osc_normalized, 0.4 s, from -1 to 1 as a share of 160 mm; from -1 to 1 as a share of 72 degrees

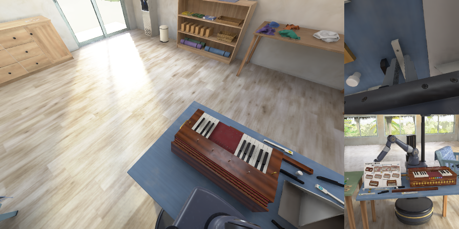R 256 -502 21, 0 -8 -100, 100 2 -1, 14. Base. Camera 1 198 775, 50 38 -78, 61 -79 0

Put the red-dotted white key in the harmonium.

[-0.006, 0.005, 0.058, 0.000, 0.000, 0.000, 1.00, 0.000, 0.000, 0.000]
